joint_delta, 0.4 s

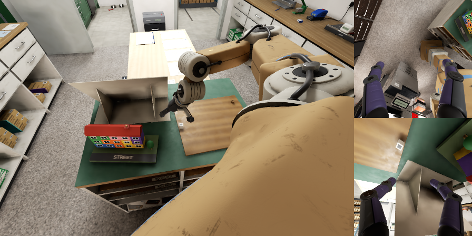R joints 69 66 -86 129 -75 -45 74, 369 -388 159, 48 -14 -87, 29 96 1, 76, tips 0 -46 146, 0 46 147. L joints 149 0 146 45 -43 115 -161, 383 426 629, 0 0 -100, 0 -100 0, 126, tips 0 75 146, 0 -74 147. Torso joints 658. Base. Head -50 51. Camera 64 -59 661, 40 -48 -78, -76 -65 0

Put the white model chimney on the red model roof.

R456452435420498423670501i500501500 L500500500501499499500500 B500500500
